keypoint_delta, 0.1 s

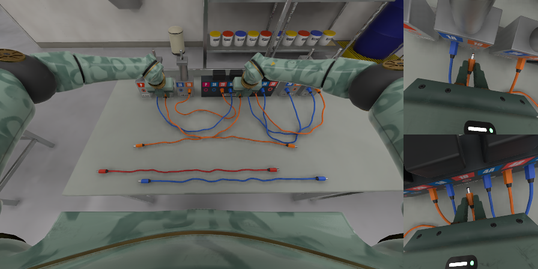R 189 461 520, -1 91 40, 100 0 1, 14. L -178 462 518, -1 92 40, 100 0 2, 14. Base. Head 0 58. Camera 521, 0 85 53, 100 0 0

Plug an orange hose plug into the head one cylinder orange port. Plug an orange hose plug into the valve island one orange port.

R500499503514501499486501499 L500500502486500499514500500 B500500500
